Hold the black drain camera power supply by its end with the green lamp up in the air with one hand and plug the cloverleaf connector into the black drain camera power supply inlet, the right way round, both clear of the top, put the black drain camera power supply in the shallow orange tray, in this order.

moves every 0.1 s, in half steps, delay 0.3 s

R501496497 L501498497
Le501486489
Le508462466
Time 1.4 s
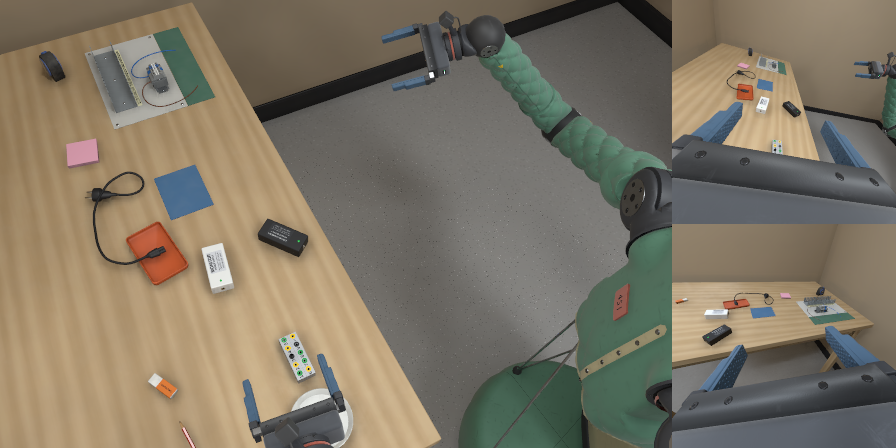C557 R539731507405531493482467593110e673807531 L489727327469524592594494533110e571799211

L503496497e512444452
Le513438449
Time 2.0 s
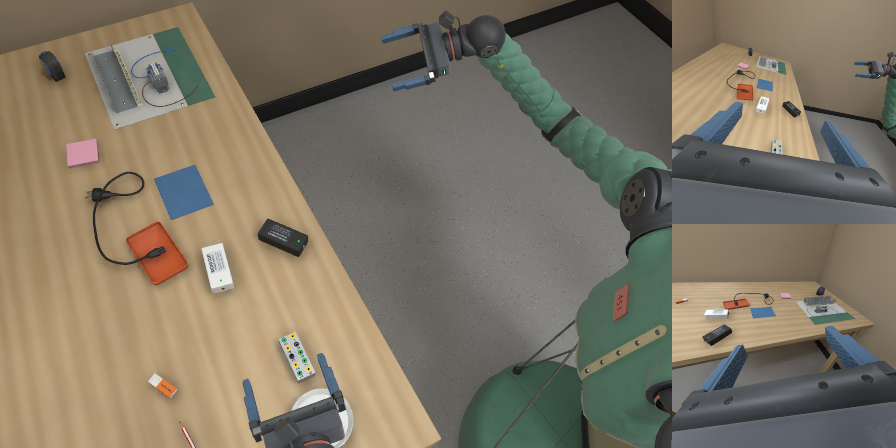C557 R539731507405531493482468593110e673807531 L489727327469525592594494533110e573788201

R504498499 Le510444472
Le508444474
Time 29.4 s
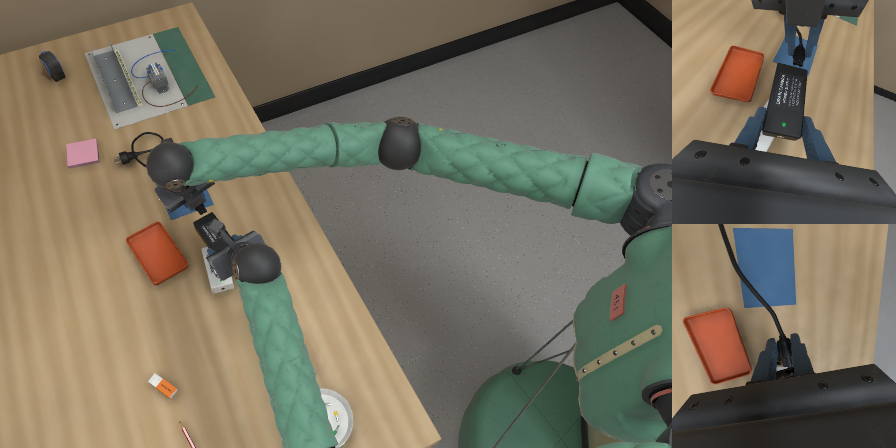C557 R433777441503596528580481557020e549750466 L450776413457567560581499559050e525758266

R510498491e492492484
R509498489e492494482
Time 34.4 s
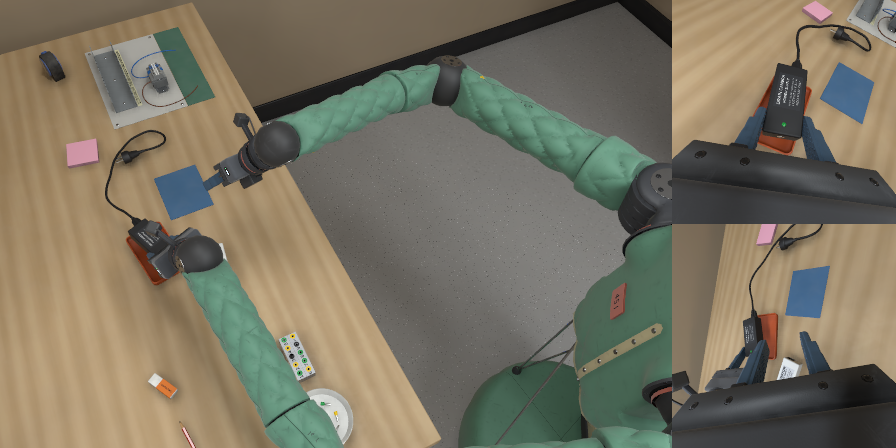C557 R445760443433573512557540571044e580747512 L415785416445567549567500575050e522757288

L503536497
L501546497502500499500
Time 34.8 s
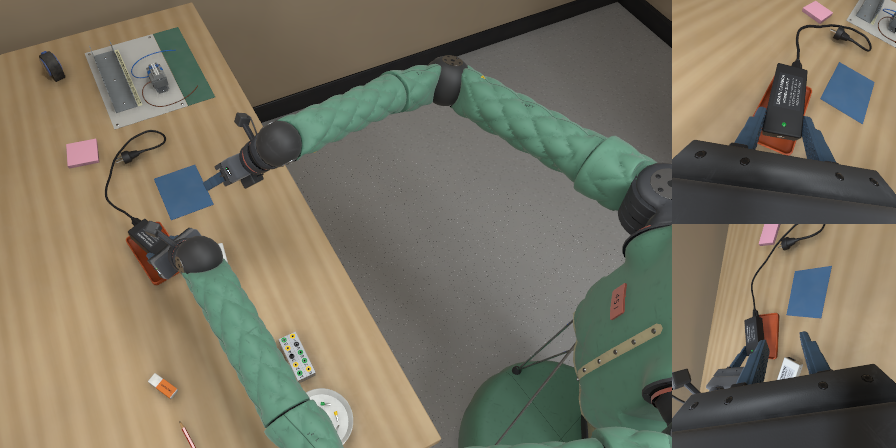C557 R445760443432573512557541572044e580747512 L415786416445567549567500574050e522758288

L504516499500500500510
L504506499
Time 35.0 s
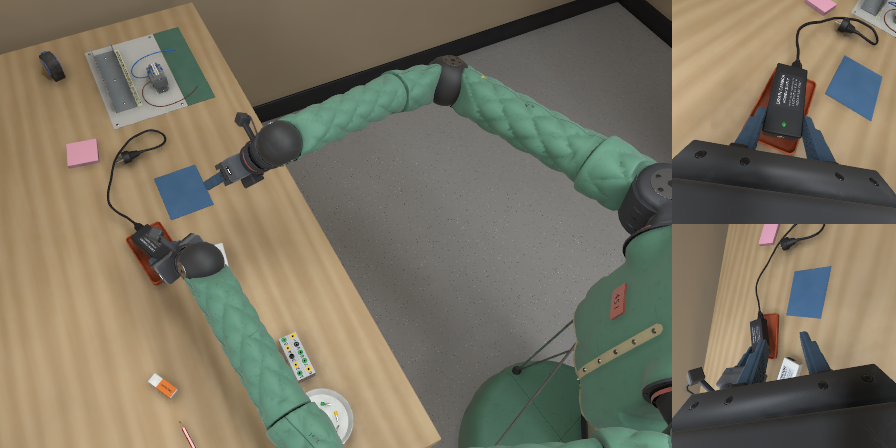C557 R445760443433573512557541571044e580747512 L414792416445567549567500575050e523761288

hold
hold
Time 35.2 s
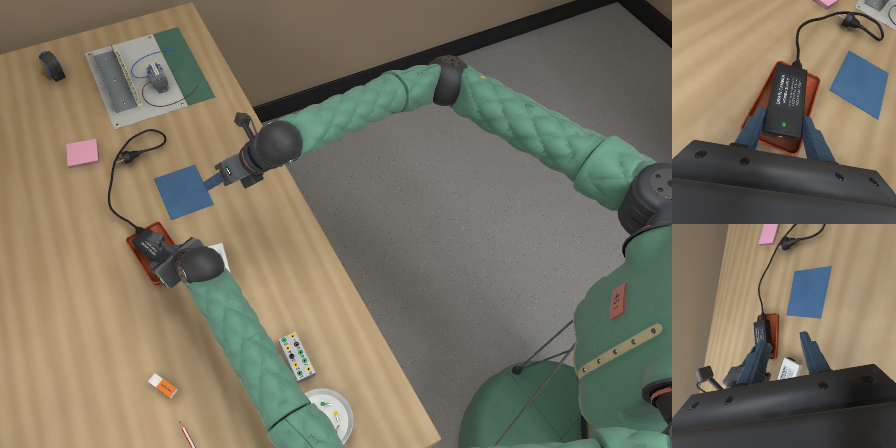C557 R445760443433573512557541572044e580747512 L414796416445567549567500575050e523762288

L501496497503500501510
hold
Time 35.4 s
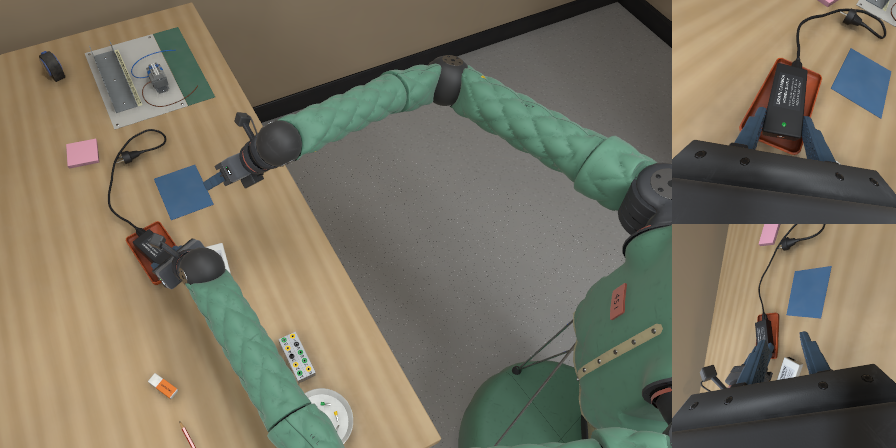C557 R445760443433573512557541572044e580747512 L414796416445567549567500575056e523763288

L501496497500500500529
L502492499
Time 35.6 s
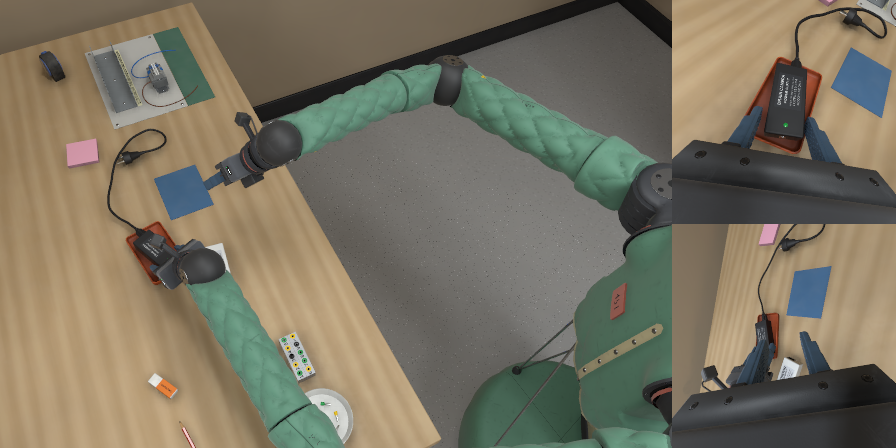C557 R445760443433573512557541571044e580747512 L415797416445567549567500575060e523763288

hold
hold
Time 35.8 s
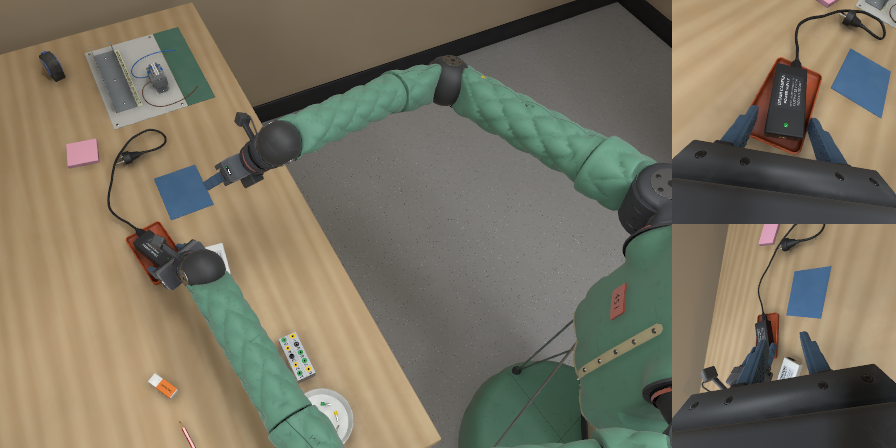C557 R445760443433573512557541571044e580747512 L415797416445567550567499575070e523764288

L503494497
hold
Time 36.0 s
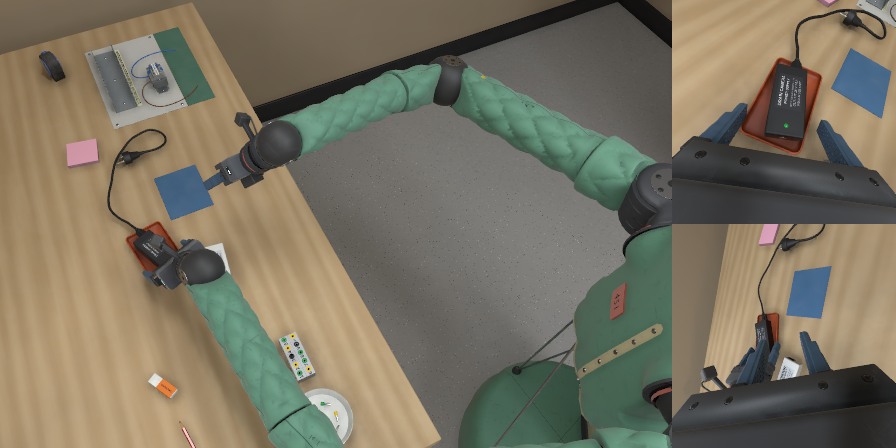C557 R445760443433573512557541571044e580747512 L414797416445567550567500575099e523763288

hold
L510470492
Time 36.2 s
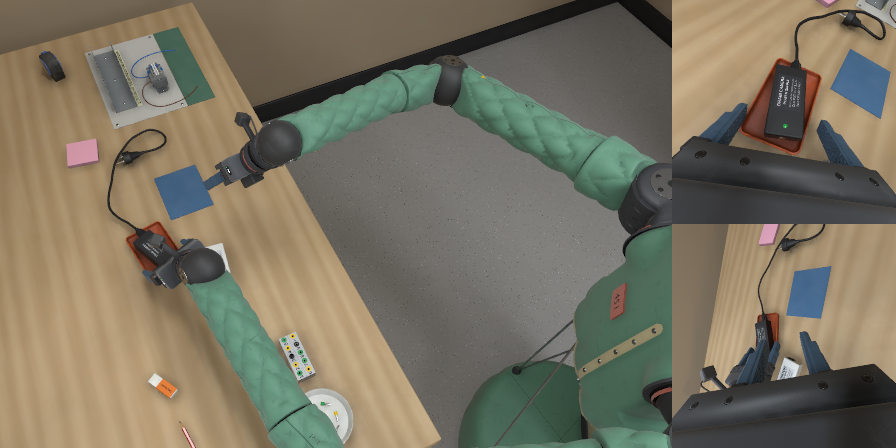C557 R445760443433573512557541571044e580747512 L414796416445567550567500575099e523763288

L518442484
L527424474
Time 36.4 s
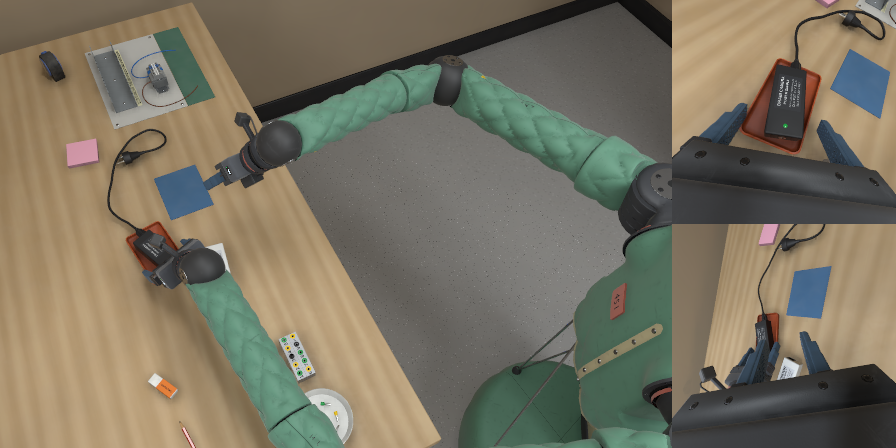C557 R445760443433573512557541571044e580747512 L415796416445567550567500575099e523763288

L539428470
R501496497 L547428464
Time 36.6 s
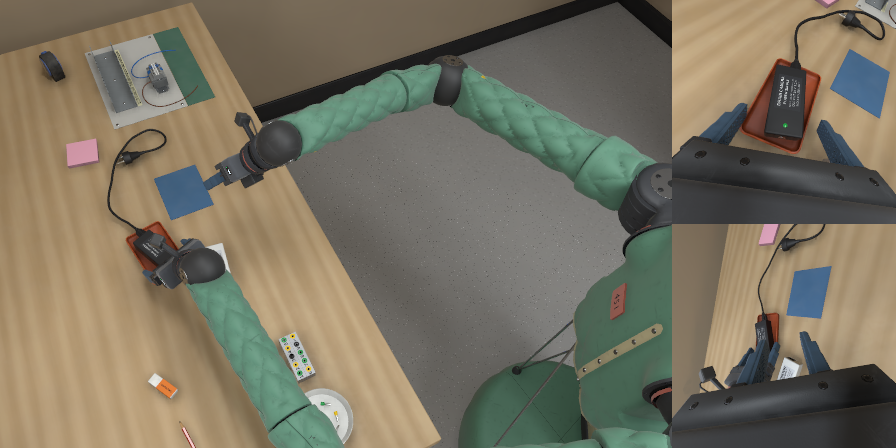C557 R445760443433573512557541571044e580747512 L415795416445567550567500575099e523762287

L555428461
L557428456
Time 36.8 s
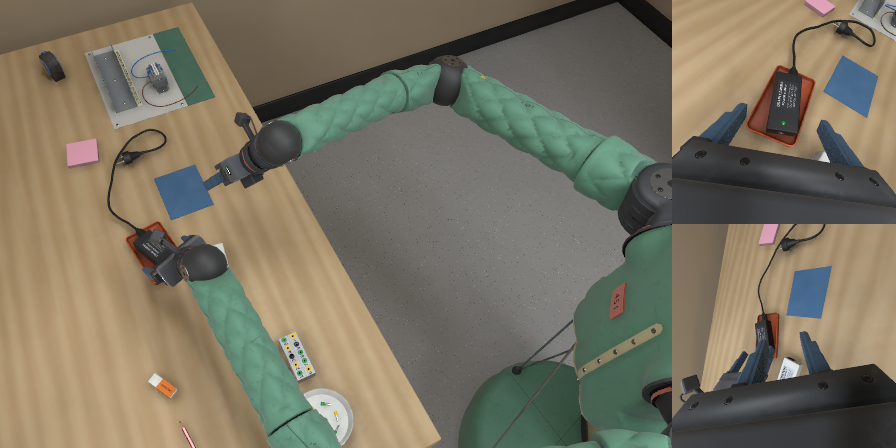C557 R445760443433573512557541572044e580747512 L418787413445567550567500575099e523759283

L556432458
L537454473
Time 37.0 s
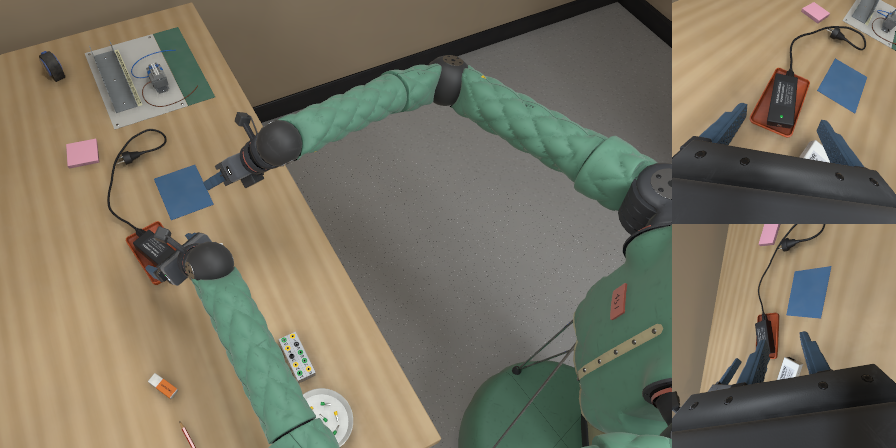C557 R445760443433573512557541571044e580747512 L422780410445567550567500575099e523757278

hold
R502498499
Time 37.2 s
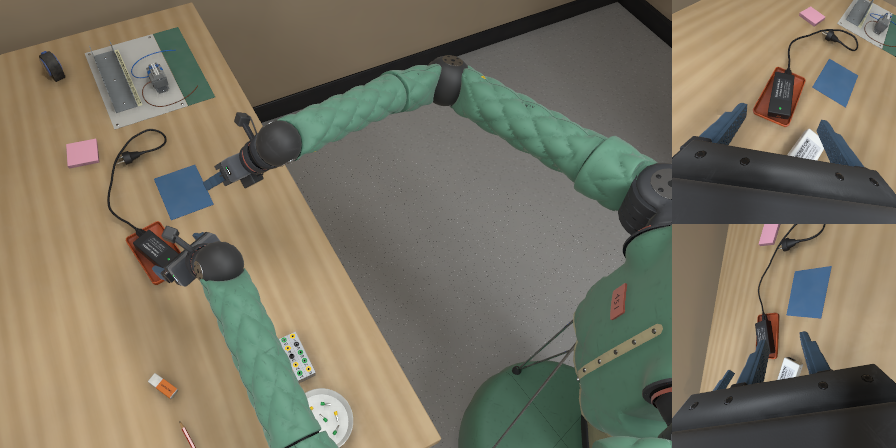C557 R445760443433573512557541571044e580747512 L428773406445567550566500575099e524754271

hold
hold
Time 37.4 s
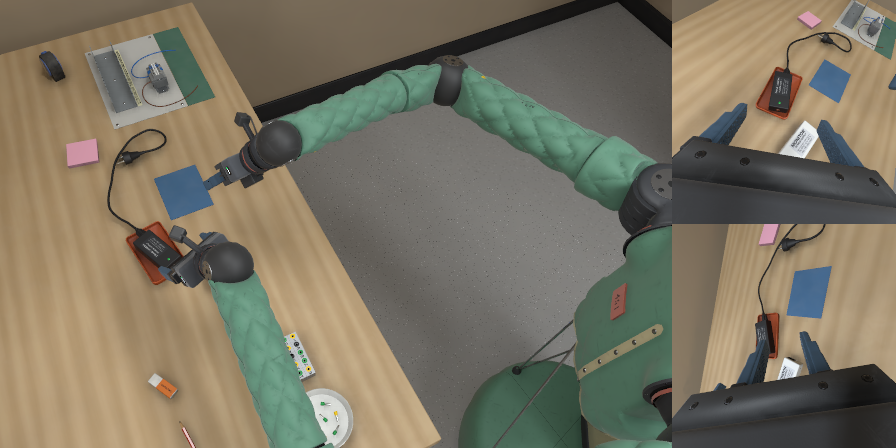C557 R445760443433573512557541572044e580747512 L432767403444567550567500575099e524752267

hold
R503494497
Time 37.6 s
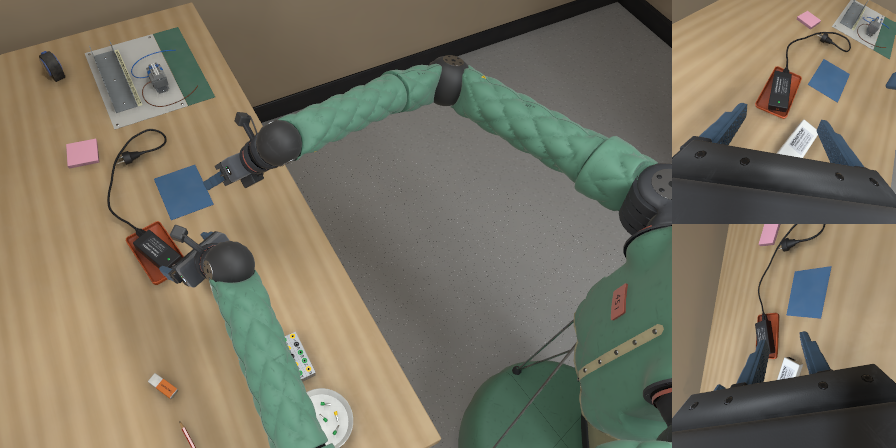C557 R445760443433573512557541571044e580747512 L432768403445567550567500575099e524752267

hold
hold
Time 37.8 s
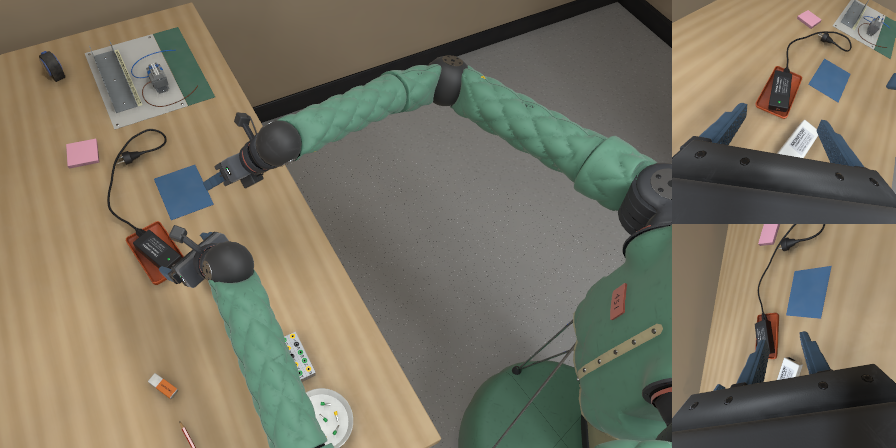C557 R445760443433573512557541572044e580747512 L432768403445567550567500575099e525752267

hold
R501496497
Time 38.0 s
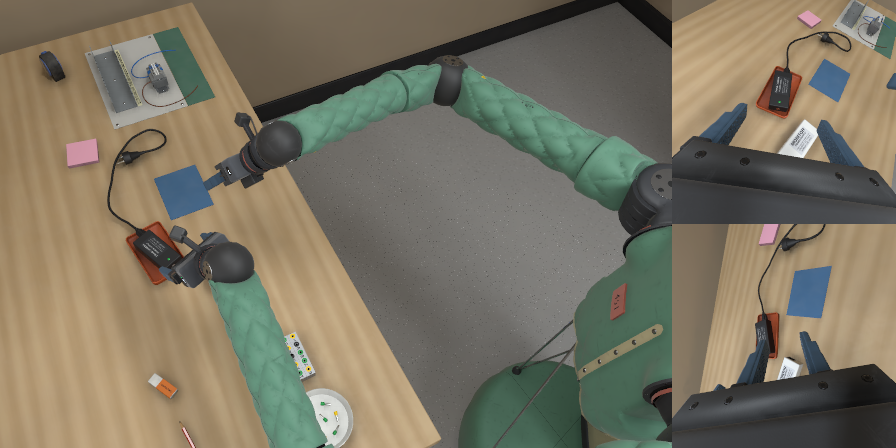C557 R445760443433573512557541572044e580747512 L432768402445567550567500575099e525752267

hold
hold
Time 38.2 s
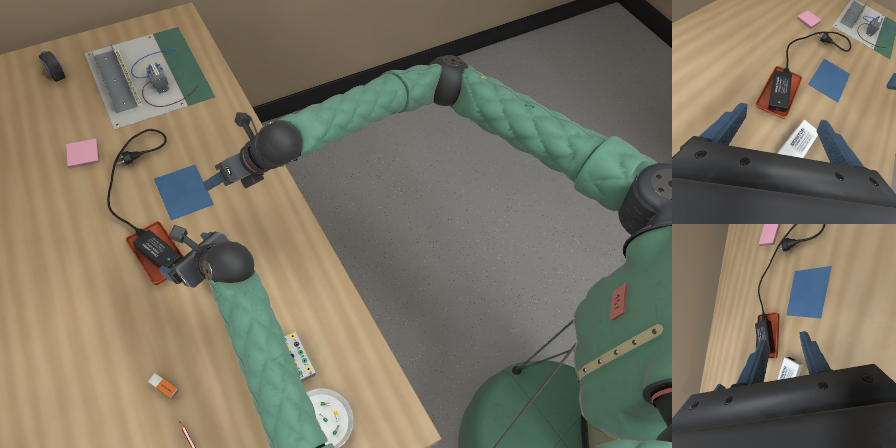C557 R445760443433573512557541571044e580747512 L432768403445567550567500575099e525752267

hold
hold
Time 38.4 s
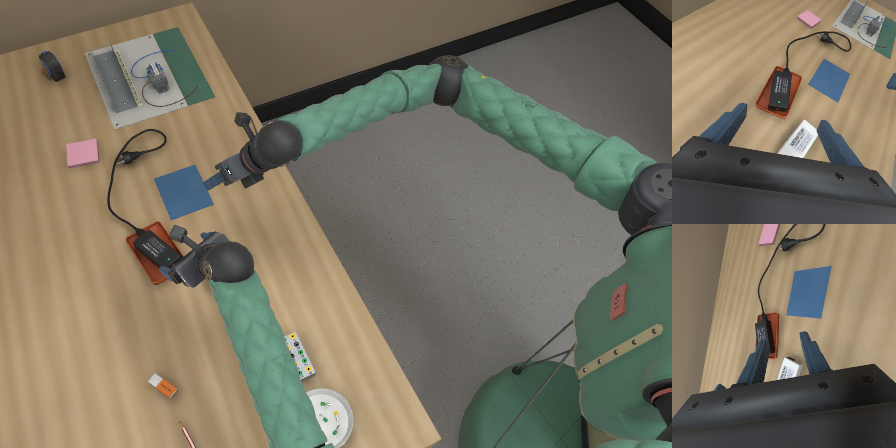C557 R445760443433573512557541571044e580747512 L432768403445567550567500575099e524752267

hold
hold
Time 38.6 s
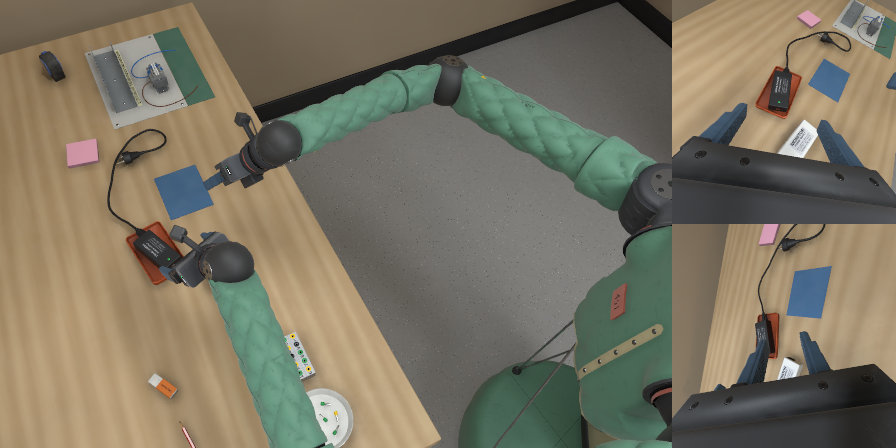C557 R445760443433573512557541571044e580747512 L432768403445567550567500575099e524752267

hold
hold
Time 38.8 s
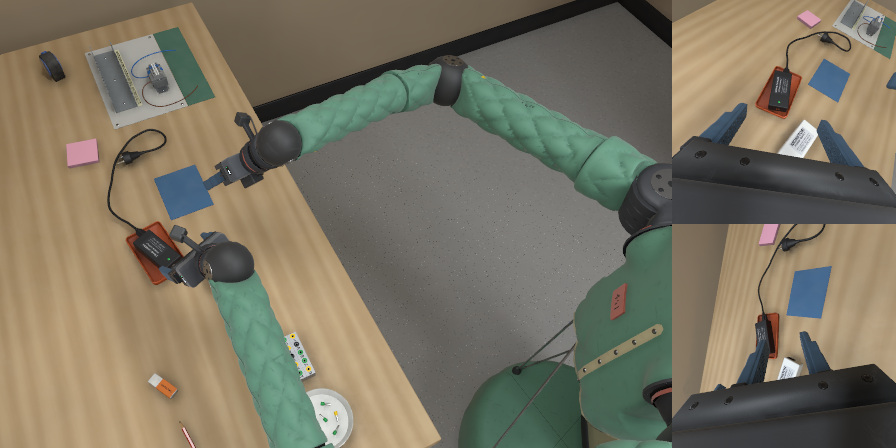C557 R445760443433573512557541571044e580747512 L432768403445567550567500575099e524752267

done
